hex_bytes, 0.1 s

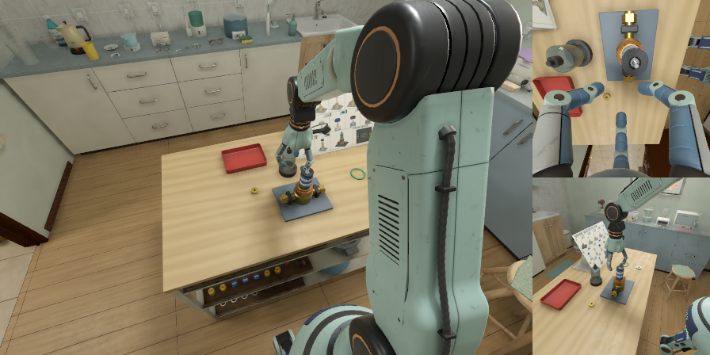R 93 539 510, 0 100 1, -26 1 -96, 56, tips 0 -36 146, 31 18 146, -31 18 147. Base. Camera 1553, 0 77 63, 100 0 0

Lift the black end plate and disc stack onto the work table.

8AA7E67F980A8018549B0800800800800800800800800800800800800
